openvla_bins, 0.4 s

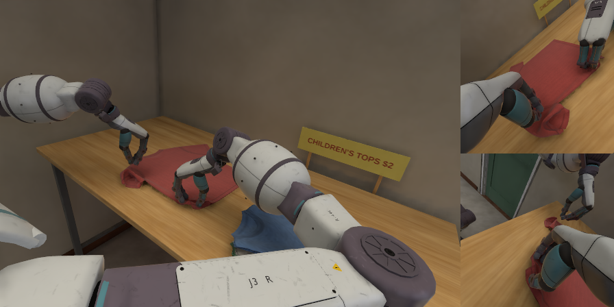R -131 149 801, -10 89 45, -93 -25 29, 37, tips 21 26 153, 30 84 154, 6 84 154. L -349 22 882, -16 92 36, -74 13 -66, 0, tips 19 -52 152, 31 -64 154, 5 -64 154. Base. Camera 1321, 9 -89 -44

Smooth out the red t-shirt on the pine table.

124 127 130 128 129 127 52 128 131 128 128 123 128 128 123 128 128 128 128 128 128 128 1 128 128 128 128 128 128 128 128 128 128 128 128
